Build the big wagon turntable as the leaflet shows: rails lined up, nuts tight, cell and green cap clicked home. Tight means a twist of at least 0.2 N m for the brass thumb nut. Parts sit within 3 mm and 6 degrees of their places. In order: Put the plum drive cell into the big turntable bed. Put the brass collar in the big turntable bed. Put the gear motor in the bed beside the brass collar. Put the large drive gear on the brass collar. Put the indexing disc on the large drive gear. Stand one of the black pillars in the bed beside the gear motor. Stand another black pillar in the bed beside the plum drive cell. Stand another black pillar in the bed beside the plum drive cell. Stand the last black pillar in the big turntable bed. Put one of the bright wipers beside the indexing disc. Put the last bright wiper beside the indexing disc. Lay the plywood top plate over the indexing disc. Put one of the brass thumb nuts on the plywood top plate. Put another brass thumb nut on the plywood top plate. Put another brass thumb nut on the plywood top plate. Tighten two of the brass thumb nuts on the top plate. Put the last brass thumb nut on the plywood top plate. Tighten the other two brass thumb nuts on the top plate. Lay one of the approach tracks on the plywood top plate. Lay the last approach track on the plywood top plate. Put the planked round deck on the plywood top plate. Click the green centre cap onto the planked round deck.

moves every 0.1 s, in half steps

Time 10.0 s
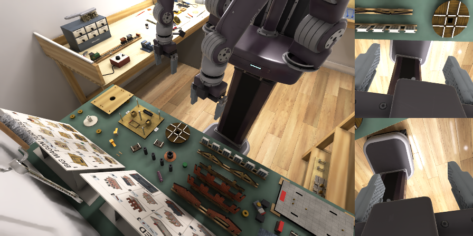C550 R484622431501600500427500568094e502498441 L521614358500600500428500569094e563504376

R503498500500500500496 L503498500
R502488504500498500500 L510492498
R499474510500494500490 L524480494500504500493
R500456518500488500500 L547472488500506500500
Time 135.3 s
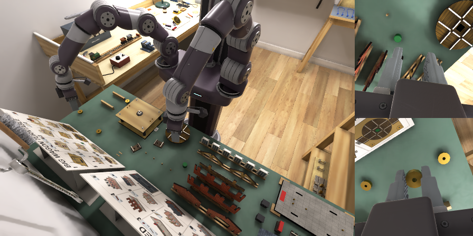C550 R372661400487599491441500581023e428564435 L497643348500600500520500598034e534543388

R610496473500524497500
R610498473500524497500
R612498471500524497500
R612498471500524497500
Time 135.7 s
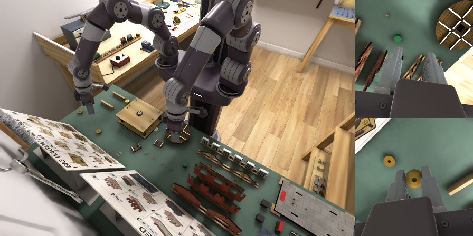C550 R395660394486599494456500590023e441556432 L497643348500600500520500598034e534543388

R613500470500524497500
R611500470500524497500
R612500471500524497500
R612500471500524497500
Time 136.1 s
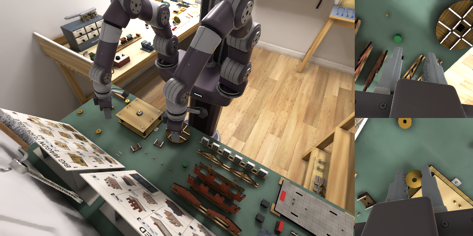C550 R418660388485599496473499596023e454552428 L497643348500600500520500598034e534543388

R612500471499524498500
R609498471499524498500
R609500474499522498500
R600500476500520497500
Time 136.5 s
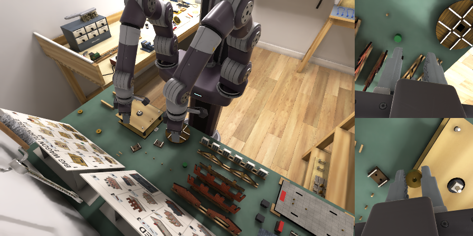C550 R440660382484599499489500599023e466551425 L497643348500600500520500598034e534543388

R587500476499518498500
R567500483499514498500
R548500489499510498500
R525500495500506497500
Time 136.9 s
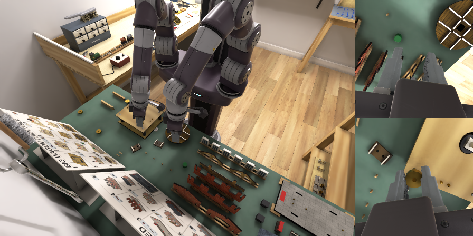C550 R455660378484599500500500600023e473551423 L497643348500600500520500598034e534543388

R508500501
R501498502500500500500
R500498503
hold
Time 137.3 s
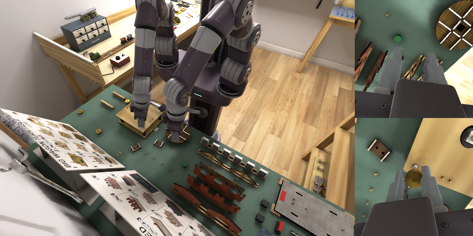C550 R456660378485599500501500600023e473551422 L497643348500600500520500598034e534543388

hold
hold
hold
R500500503
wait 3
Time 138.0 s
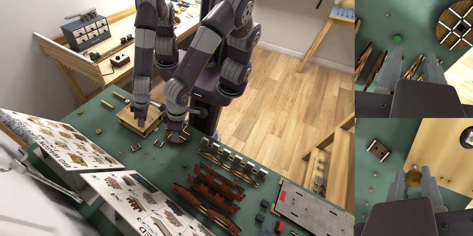C550 R456660378485599500501500600023e473551422 L497643348500600500520500598034e534543388

R498508501
R498520501
R498524501498500501500
R497520500
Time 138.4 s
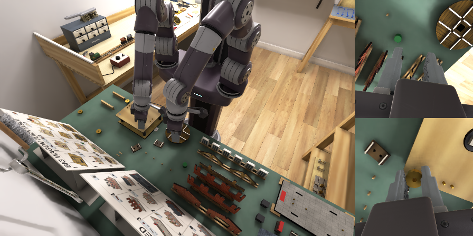C550 R455665378484599500501500600023e473553420 L497643348500600500520500598034e534543388

R498514501
R500510503
R501508502
R501506502
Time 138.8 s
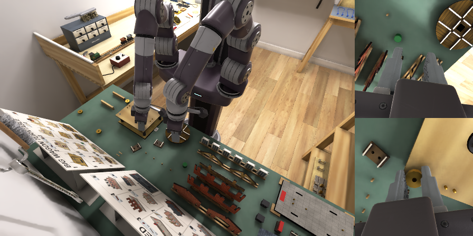C550 R455667378484599500501500600023e472555419 L497643348500600500520500598034e534543388

R501506502
R501506502
hold
hold
hold
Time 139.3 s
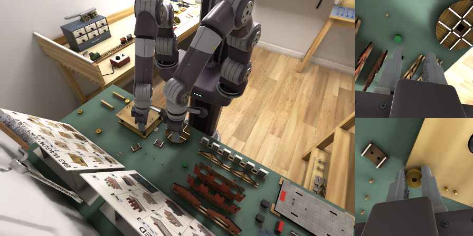C550 R455668378484599500501500600023e472556418 L497643348500600500520500598034e534543388

R501500502500500500513
hold
hold
R498494501
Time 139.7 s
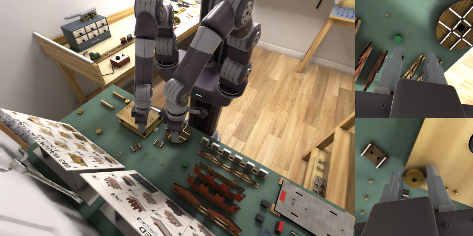C550 R455668378484599500501500600036e472556418 L497643348500600500520500598034e534543388

R493480504500498500500
R483466504500492500500
R460464505503478497500
R434468506506464495503
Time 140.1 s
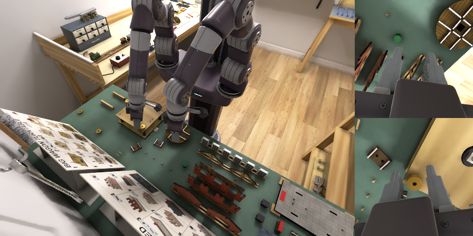C550 R449662378486599500489499599036e470553421 L497642348500600500520500598034e534543388

R413478508506454495500
R400490508505448493500
R397498511506446492500
R396498509506444495500
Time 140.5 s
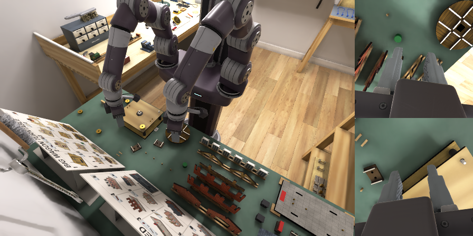C550 R428660379492600500453497588039e458553423 L497643348500600500520500598034e534543388

R396498509503444495500
R397502511503444495503
R400512511503446495500
R406524509502448496500
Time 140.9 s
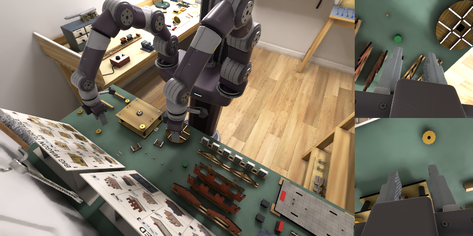C550 R406662381498600500421499562042e444560422 L497643348500600500520500598034e534543388

R427542506500460497500
R451554507502474499500
R474552503500486500500
R491540502
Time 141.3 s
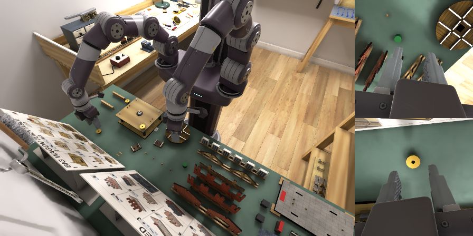C550 R397672382501600500412501547042e435570420 L496643348500600500520500598034e534543388

R500522503
hold
R502498499
hold
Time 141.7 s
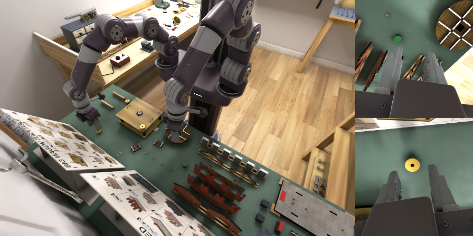C550 R396674382500600500412500547042e434572420 L497642348500600500520500598034e534543388

R503500500
R503512500500504500500
R504524499500508500500
R504536499
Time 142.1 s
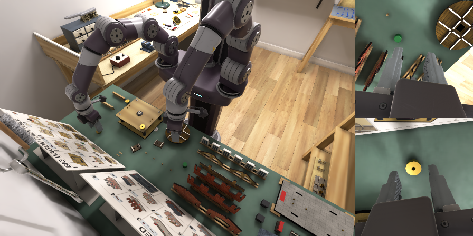C550 R397678381500600500413500550042e433574419 L497643348500600500520500598034e534543388

R504540499500504500500
R504536502
R501524502
R501512502
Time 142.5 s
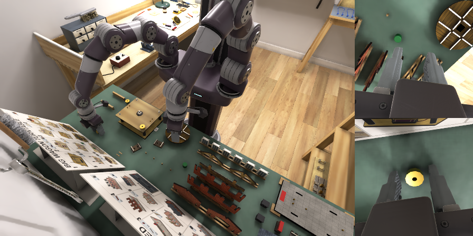C550 R397685381500600500414500551042e432579417 L497643348500600500520500598034e534543388

hold
hold
R501498502501500502471
hold
